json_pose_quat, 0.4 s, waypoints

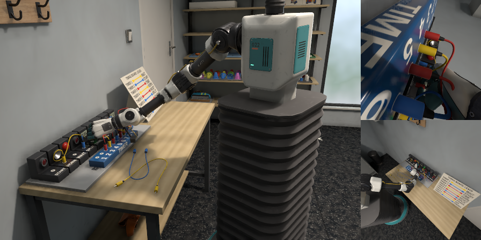R 399 -685 788, 23 -88 -42, 97 23 5, 1, tips 16 35 106, 18 56 108, 7 45 63, -10 43 56, -22 42 50. Base. Camera 976 502 1307, -66 -67 -34, -70 71 -3
{"arm": {"position": [0.399, -0.685, 0.788], "rotation": [0.434, 0.532, 0.654, -0.317], "gripper": 0.001, "thumb": [0.016, 0.035, 0.106], "index": [0.018, 0.056, 0.108], "middle": [0.007, 0.045, 0.063], "ring": [-0.010, 0.043, 0.056], "little": [-0.022, 0.042, 0.050]}, "base": [0.000, 0.000, 0.000]}

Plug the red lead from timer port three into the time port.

{"arm": {"position": [0.396, -0.685, 0.782], "rotation": [0.435, 0.532, 0.653, -0.318], "gripper": 0.000, "thumb": [0.020, 0.057, 0.092], "index": [0.023, 0.036, 0.094], "ring": [-0.010, 0.043, 0.055], "little": [-0.022, 0.041, 0.050]}}
